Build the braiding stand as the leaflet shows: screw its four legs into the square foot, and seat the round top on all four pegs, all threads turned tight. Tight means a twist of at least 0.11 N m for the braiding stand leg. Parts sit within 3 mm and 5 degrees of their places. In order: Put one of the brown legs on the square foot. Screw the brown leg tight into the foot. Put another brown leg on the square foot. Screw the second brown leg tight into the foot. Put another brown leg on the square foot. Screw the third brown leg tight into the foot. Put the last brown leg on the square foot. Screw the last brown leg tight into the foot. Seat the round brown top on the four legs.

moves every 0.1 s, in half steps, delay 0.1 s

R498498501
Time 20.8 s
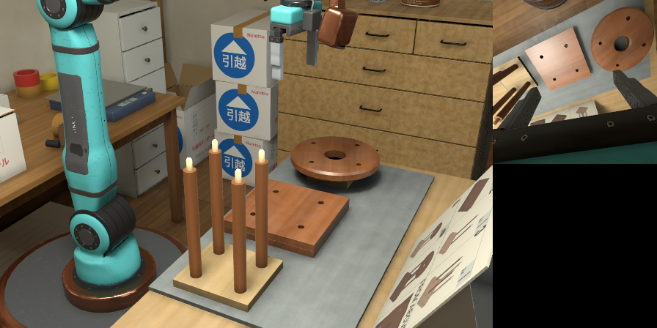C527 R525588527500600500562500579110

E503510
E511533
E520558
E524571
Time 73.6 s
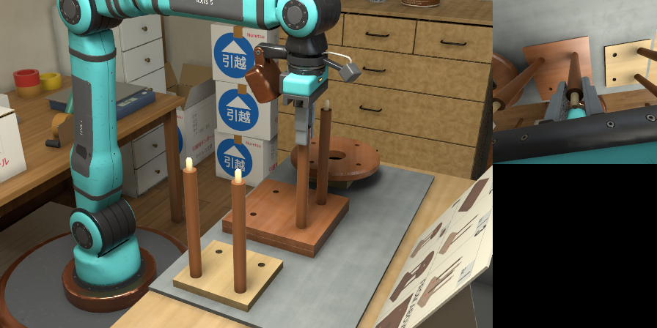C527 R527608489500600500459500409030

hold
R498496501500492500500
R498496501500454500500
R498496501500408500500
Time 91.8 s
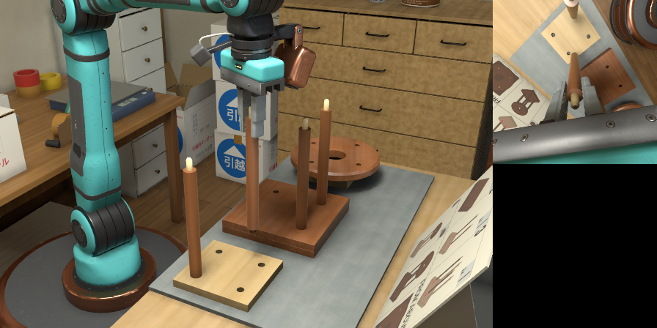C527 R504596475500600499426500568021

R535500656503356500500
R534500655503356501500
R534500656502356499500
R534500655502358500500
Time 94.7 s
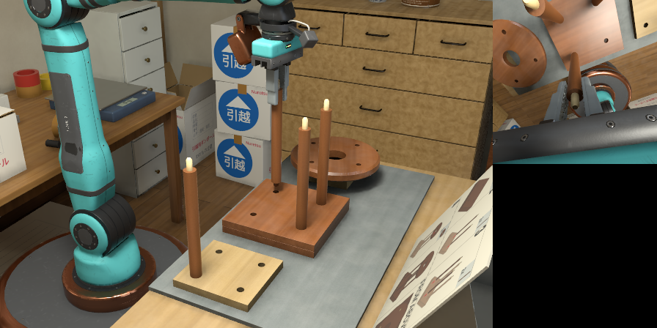C527 R516604525500600500439500421021

R498514501
R498510501
R498508501500508500500
R498504501500546500500
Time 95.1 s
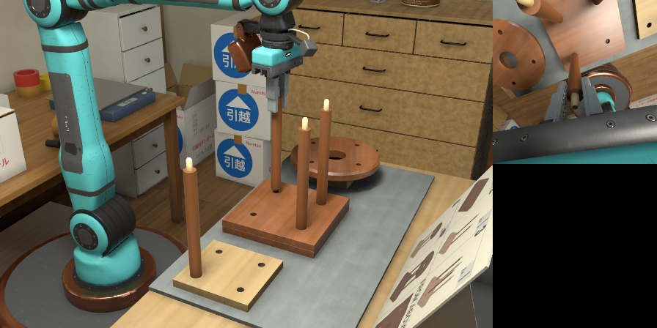C527 R516607525500600500439500421021

R499504498500592500500
R497504500500628500500
R497504500500646500500
R498504499500652500500
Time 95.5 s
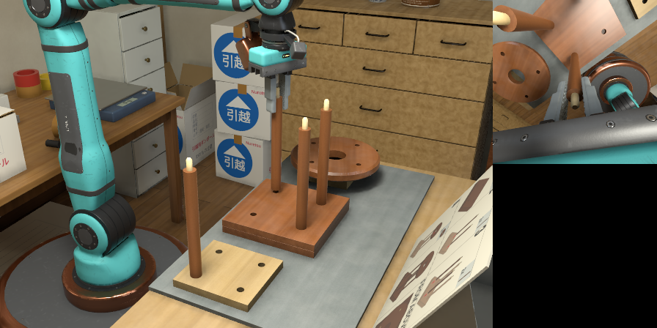C527 R516607525500600500410500457021

R498504499500654500500
R498504500500654498500
R498504500500654498500
R498504501499654498500
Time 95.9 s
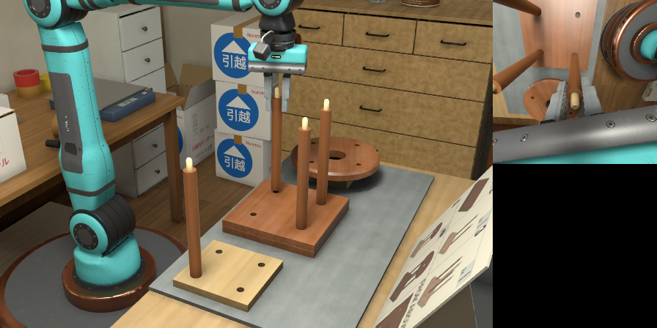C527 R516607525500600500407500538021

R500504500500654500500
R500504500500656500500
R500504500500656500500
R500504500498656499500
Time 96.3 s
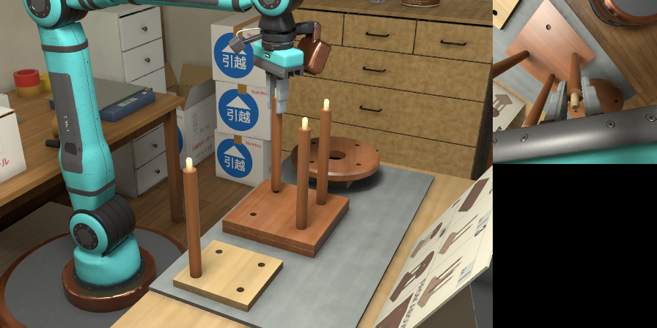C527 R516607525500600500476500597021

R500504500498654500500
R500504500498654500500
R500504500500654500500
R499504498500656500500
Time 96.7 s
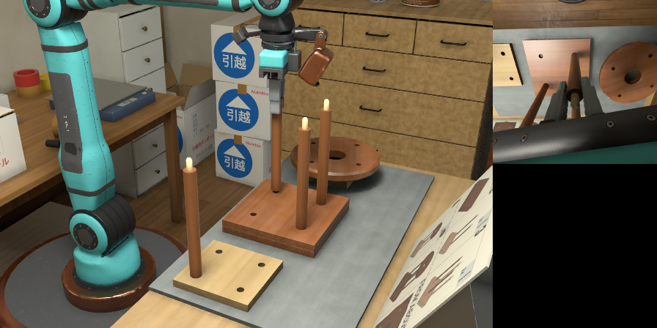C527 R516607525500600500547500588021

R499504498500656500500
R499504499500656500500
R498504499500654500500
R498504499500654500500
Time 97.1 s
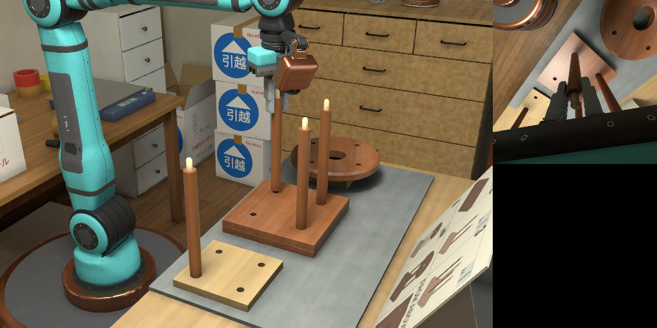C527 R516607525500600500597500524021

R500504500500654500500
R500504498500656500500
R499504498500656500500
R499504498500656500500
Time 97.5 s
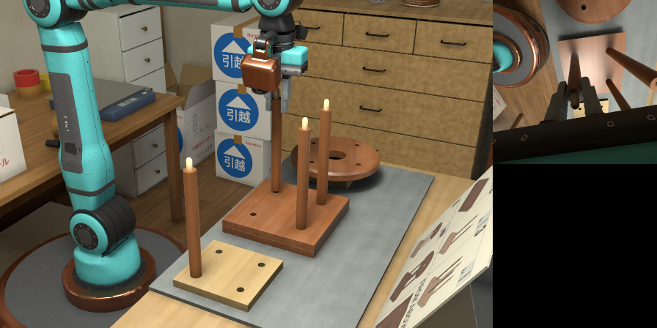C527 R516607525500600500583500444021

R499504498500654500500
R498504499500654500500
R498504499500646500500
R498504500500608500500
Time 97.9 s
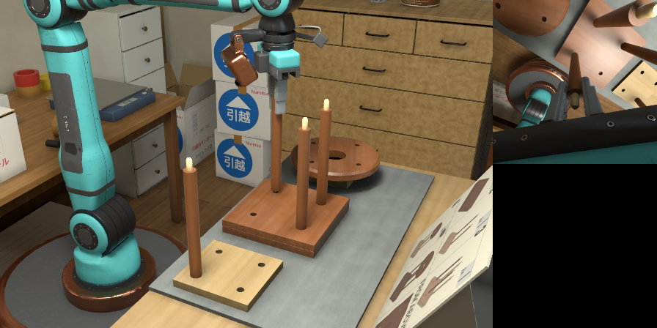C527 R516608525500600500504500400021

R498504500500564500500
hold
hold
hold
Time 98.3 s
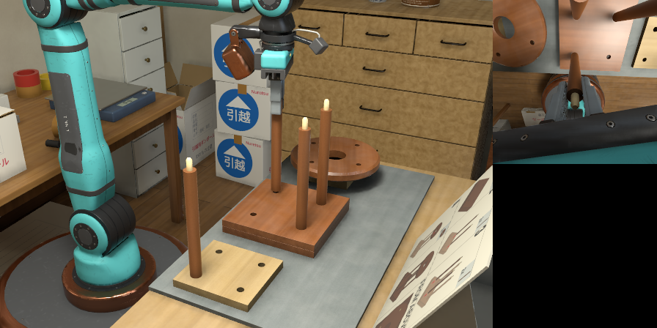C527 R516608525500600500477500403021

hold
R498504500500500500510
R498504500500500500509
hold
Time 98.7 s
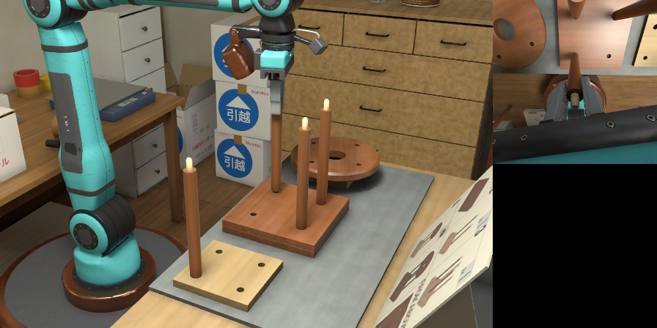C527 R516608525500600500476500403031

hold
R498496500500492500500
R498496500500454500500
R498496500500408500500
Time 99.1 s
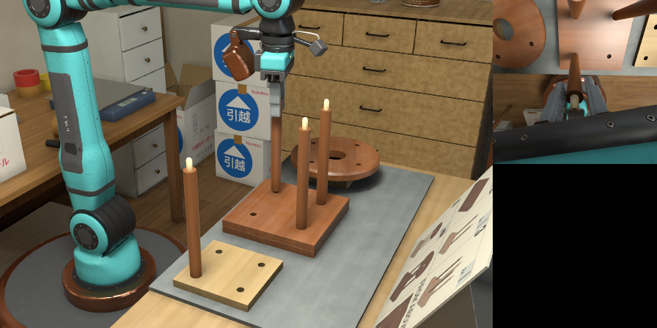C527 R516608525500600500482500402030

R498496500500372500500
R498498500500356500500
R498498500500350500500
R497498501500348500500
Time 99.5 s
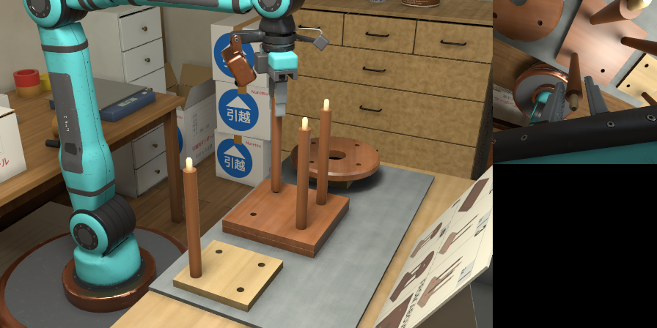C527 R516608525500600500552500414030

R499496502500346500500
R499496501500346500500
R498496501500346500500
R498498501499348498500
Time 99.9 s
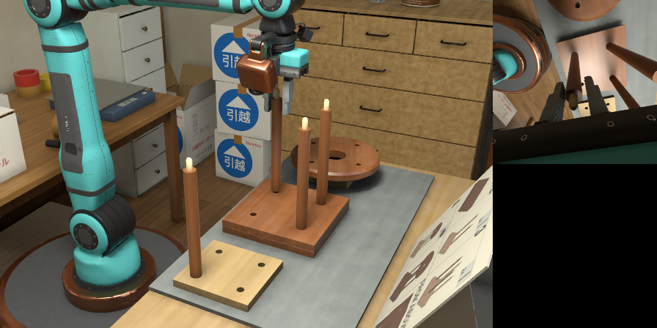C527 R516608525499600500596501471030

R498498500500348498500
R498498502500346498500
R498496502500346500500
R497496501500346500500
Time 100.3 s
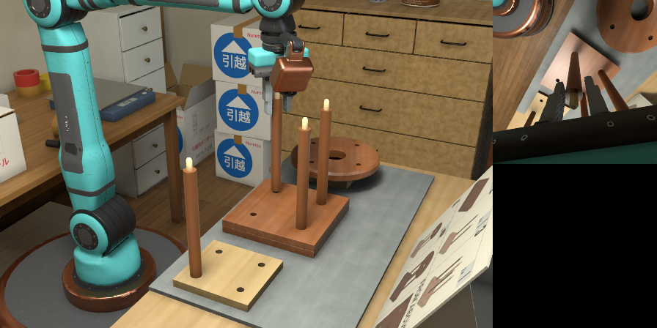C527 R516608525500600500580500560030

R497496500500346500500
R498498501500346500500
R498498501500346500500
R498498501502348499500
